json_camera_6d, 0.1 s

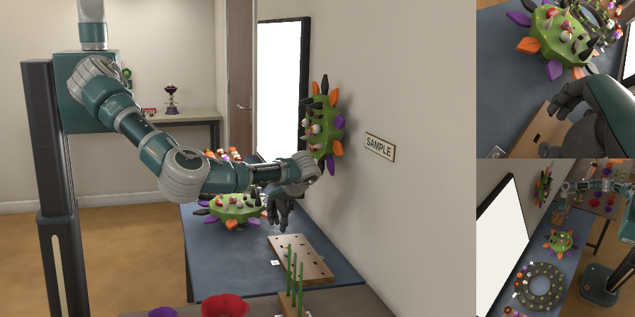R 114 186 1246, 1 96 29, -35 -27 90, 36, tips 15 22 124, 24 72 125, 6 72 125, -10 40 66, -21 39 60. Base. Camera 626, -1 -96 -28
{"arm": {"position": [0.114, 0.186, 1.246], "rotation": [-0.938, 0.105, -0.331, -0.347, -0.270, 0.898], "gripper": 0.036, "thumb": [0.015, 0.022, 0.124], "index": [0.024, 0.072, 0.125], "middle": [0.006, 0.072, 0.125], "ring": [-0.010, 0.040, 0.066], "little": [-0.021, 0.039, 0.060]}, "base": [0.000, 0.000, 0.000]}

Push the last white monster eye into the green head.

{"arm": {"position": [0.133, 0.230, 1.225], "rotation": [-0.908, 0.125, -0.400, -0.419, -0.252, 0.873], "gripper": 0.036, "thumb": [0.015, 0.021, 0.124], "index": [0.024, 0.072, 0.125], "middle": [0.006, 0.072, 0.125], "ring": [-0.010, 0.040, 0.065], "little": [-0.021, 0.039, 0.060]}, "base": [0.000, 0.000, 0.000]}
